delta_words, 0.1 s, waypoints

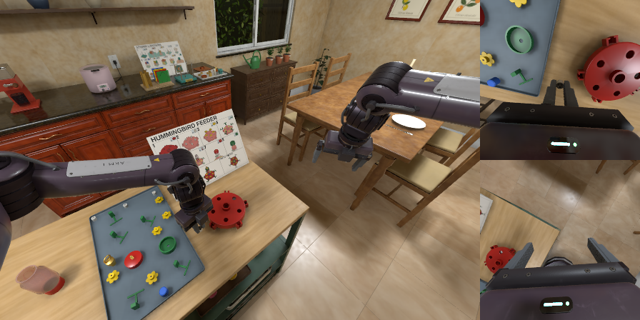R 305 394 431, 9 96 28, 95 1 -32, 110. L -141 588 315, 0 100 0, 65 0 76, 14. Base. Camera 677, 0 66 75, 100 0 0

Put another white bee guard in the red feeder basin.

R right 0 L right 98 down 1 away 71 tipaway 0 close 2 B499499500
